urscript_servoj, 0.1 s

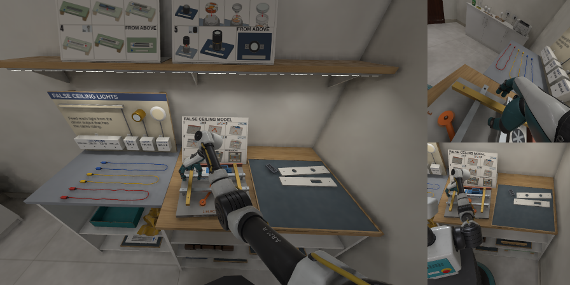R joints 52 -4 59 38 -103 -56, 579 -72 896, -20 7 -98, 28 96 1, 58, tips 14 12 125, 22 84 126, 3 85 125, -10 40 66, -21 39 60. Torso joints 353. Base. Camera 94 -28 1469, 77 -25 -59, -30 -95 1
servoj([0.9022, -0.0742, 1.0257, 0.6586, -1.7892, -0.9799])
rq_move(102)
set_thumb([0.014, 0.012, 0.125])
set_index([0.022, 0.084, 0.126])
set_middle([0.003, 0.085, 0.125])
set_ring([-0.010, 0.040, 0.066])
set_little([-0.021, 0.039, 0.060])
set_torso([0.353])
set_base([0.000, 0.000, 0.0000])

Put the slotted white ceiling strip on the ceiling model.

servoj([0.8013, 0.0192, 1.2503, 0.7258, -1.8321, -0.8490])
rq_move(71)
set_thumb([0.015, 0.004, 0.124])
set_index([0.023, 0.088, 0.125])
set_middle([0.006, 0.089, 0.125])
set_ring([-0.010, 0.040, 0.067])
set_little([-0.021, 0.039, 0.059])
